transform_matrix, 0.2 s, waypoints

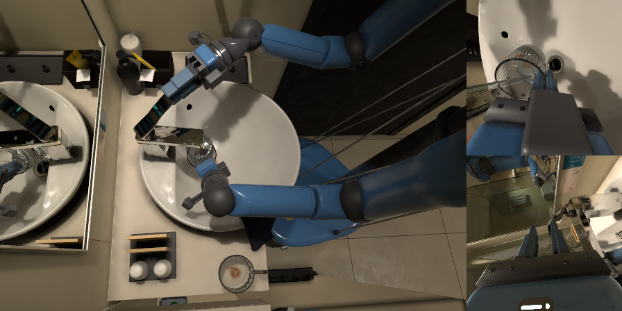R 586 129 299, 56 81 -18, -10 -14 -98, 28. L 481 188 59, 30 -55 -78, -67 46 -59, 7. Camera 402 435 909, 2 -32 -95, -96 -28 8
right matrix: 0.823 -0.103 0.558 0.586 -0.568 -0.142 0.811 0.129 -0.004 -0.984 -0.176 0.299; gripper: 0.028
left matrix: -0.684 -0.665 0.299 0.481 -0.692 0.463 -0.554 0.188 0.230 -0.586 -0.777 0.059; gripper: 0.007

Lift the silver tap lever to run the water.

right matrix: 0.823 -0.102 0.559 0.585 -0.568 -0.142 0.810 0.129 -0.003 -0.985 -0.175 0.300
left matrix: -0.659 -0.628 0.414 0.473 -0.706 0.326 -0.629 0.183 0.260 -0.707 -0.657 0.070; gripper: 0.000
